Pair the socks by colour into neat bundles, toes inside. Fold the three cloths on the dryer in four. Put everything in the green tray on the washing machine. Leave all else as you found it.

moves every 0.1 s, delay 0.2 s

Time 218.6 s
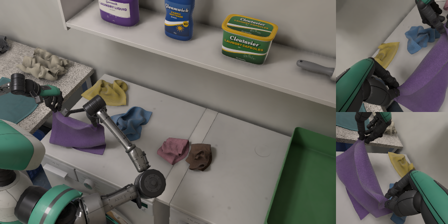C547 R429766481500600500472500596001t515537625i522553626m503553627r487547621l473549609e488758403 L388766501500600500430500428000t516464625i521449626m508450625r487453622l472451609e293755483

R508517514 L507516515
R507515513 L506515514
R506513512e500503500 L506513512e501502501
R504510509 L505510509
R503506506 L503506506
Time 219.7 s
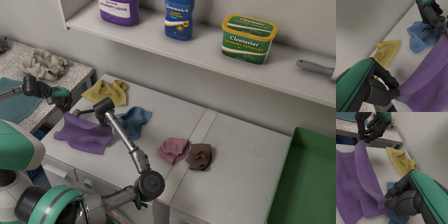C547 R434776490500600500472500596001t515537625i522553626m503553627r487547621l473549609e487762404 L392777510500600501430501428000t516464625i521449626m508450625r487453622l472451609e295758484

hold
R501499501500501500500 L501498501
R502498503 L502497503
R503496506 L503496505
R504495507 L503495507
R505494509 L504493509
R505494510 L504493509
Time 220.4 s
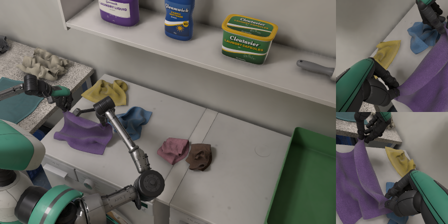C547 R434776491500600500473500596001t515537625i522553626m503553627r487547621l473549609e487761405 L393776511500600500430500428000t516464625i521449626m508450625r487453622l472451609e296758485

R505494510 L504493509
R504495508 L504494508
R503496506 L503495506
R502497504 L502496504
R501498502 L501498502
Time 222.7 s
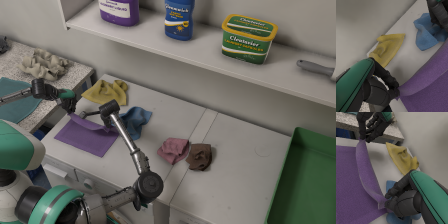C547 R436787496500600500471500596001t515537625i522553626m503553627r487547621l473549609e486767405 L394787517500600499438500422000t516464625i521449626m508450625r487453622l472451609e297763484

R491512482500499500500 L490513483500498501500
R491514482 L490513483500498500500
R492514482499499500500 L491513484500498500500
R492514484 L492513485499498500500
R493513486499499500500 L493513487499498501500e492499496
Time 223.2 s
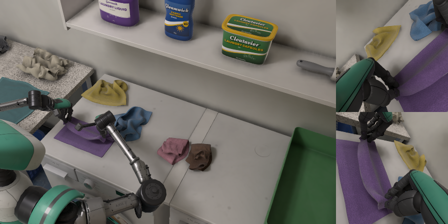C547 R432794487500600500470499595001t515537625i522553626m503553627r487547621l473549609e488769398 L390794509500600500441500419000t516464625i521449626m508450626r487453622l472451609e291765481

R493512488500499500500 L494511489
R495509490500499500500 L495508492500499500500
R496507493 L496506494500499500500
L498503497
hold
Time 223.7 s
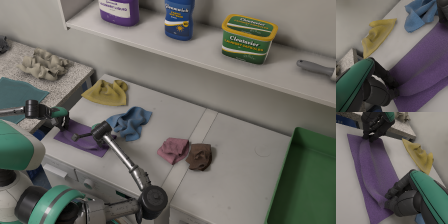C547 R429800480500600500469500595001t515537625i522553626m503552627r487547621l473549609e490772394 L386800503500600499443499418000t516464625i521449626m508450626r487453622l472451609e287765479

hold
R500501499 L500501499
R500502498500499500500 L499502497
R500504498 L499503497
R500503498 L499503497501500500500
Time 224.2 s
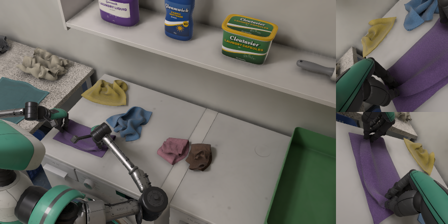C547 R428801479500600500468500595001t515537625i522553626m503552627r487547621l473549609e490772393 L386802502500600499443499417000t516464625i521449626m508450626r487453622l472451609e286766479

R500502499
hold
L500500500
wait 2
R500500499t505538481i497478490m502487493r500502501l499502500 L499500499t504464482i497521490m497509494r500498500l500498500
R500500498t502518492i498494497m501501497r500508500l497510501 Lt502482492i499504497m497497498r500492500l498491501
R501500497t500493499i499513500m500514499r499520502l498521501 L499500498t500506499i499485500m498486500r499475502l499480501
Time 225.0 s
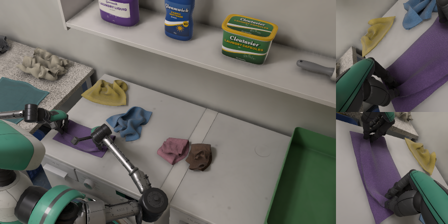C547 R428802479500600500467500595001t515537625i522553626m503552627r487547621l473549609e490773393 L385802501500600500443500418000t516464625i521449626m508450626r487453622l472451609e286766478

R501501497t500483499i500518499m499518498r500520500l500522500 L498499498t500516500i499480500m500482501r499477500l500479500
R501500497t500480500i500519498m499518499l501513499 L498499498t500519501i499481499m500483500r501485499
Rt500487501i500515498m499514499r501509499l501508499 L498499498t500512501i500489499m500489500r501494499l501492499
R500499498t500496500m499509499l501504499 L499500498500499499500t500504500i500497500
R500500497i500500501m500501500 L499500498
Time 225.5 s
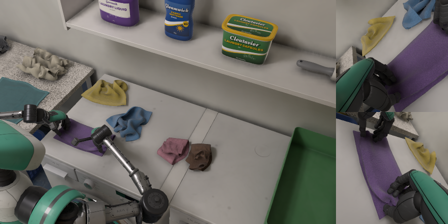C547 R428803478500600500468500595031t515524624i521570626m504570625r487568622l471572610e490773391 L385802501500600500443500417030t515476624i521430626m504432625r487429622l472428610e285766478

R501500497t500501500i500496501m501497501 L499500498t500499500
R501500497m501496501 L498499498
L498499498
R500500498m500499500 L499500498
L499500498
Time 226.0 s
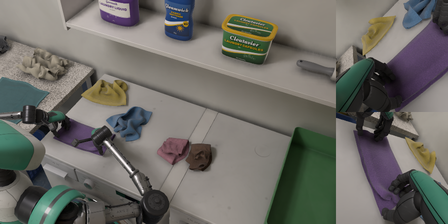C547 R429802476500600500467500595039t515520624i521574625m504574625r488573622l472576609e491773390 L384802500501600500444501417037t515479624i521427626m504427625r487427622l472425609e284765477

hold
Rm500499500
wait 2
R501497497 L499497498
R502494495m499500500 L497494497500501501500
R504490493 L494490495500502501500
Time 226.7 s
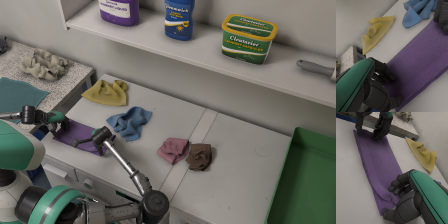C547 R429803476500600500467500595038t515520624i521573625m504573625r488573622l472576609e491773390 L384802499501600500444501417037t515479624i521427626m504427625r487427622l472425609e284765477

R504486492501499499500 L491487496500503501500
R503483494501498499500 L490484498500504500500
R501481497500496500500m501500500 L491482501500506500500
R500480501499493500500 L492481503499507500500
R499480503500490500500 L492480504500508500500
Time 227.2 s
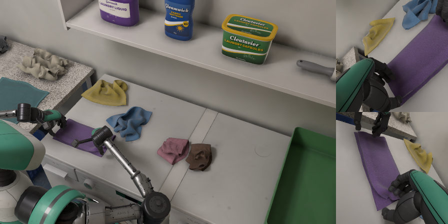C547 R430796473501600501466499594038t515520624i521573625m503573625r488573622l472576609e492770388 L380796498500600500440500420037t515479624i521427626m504427625r487427622l472425609e280762475

R500481504500488500500 L492481504500508500500
R500483504500488500500 L492484503500508500500
R500487504500490500500e499494507 L494487502500506500500
R499491504500492500500e499495506 L495491502500505500500
L498495501
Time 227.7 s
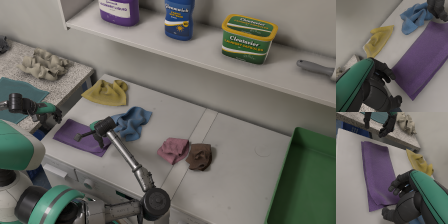C547 R430788474501600500451500587038t515520624i521573625m504573625r488573622l472576609e492768391 L377788499500600500431500428037t515479624i521427626m504427625r487427622l472425609e276759472

R500498501
L500499500
hold
hold
R497500502500498500500t500498500i500502500m500503500r500502500l500502500 L499498505t500498500i500503500r500501500l500501500
R494501504500496500500 L499496510500501500500t500493499i500505499m500502500
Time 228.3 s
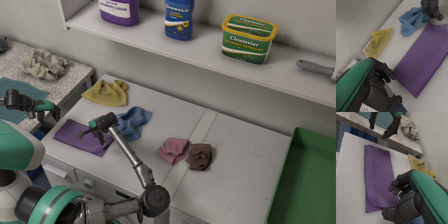C547 R430786475501600500445500584038t515520624i521573625m504573625r488573622l472576609e491766392 L375786500500600500428500431037t515479624i521427626m504427625r487427622l472425609e275758471

R491501507500493500500t500499500m500502500 L498494518500502500500t500498500i500502500m500501500
R489502510500492500500 L498492524500503500500t500501500i500499500m500501500
R486502512500490501500 L498491529500503500500
R485503512500489501500 L498491532500503500500
R485504512500489500500 L499493534
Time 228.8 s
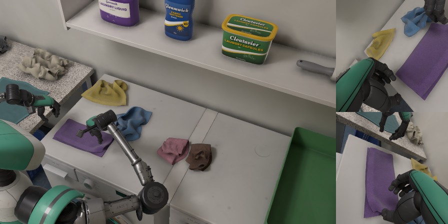C547 R427786478500600500438500579041t515519624i521575625m504575625r488575622l473578609e490767397 L375784506500600500426499433032t515476624i521430626m504428625r487428622l472426609e276758472

R485505512500489500500 L501494534501502499500e512499509
R486505511500490500500 L504495533501502499500e514499510
R487506510500490500500 L505496532501502500500e516500511
R488506509500491500500 L508496530
R488507508500491500500 L510498529500501500500
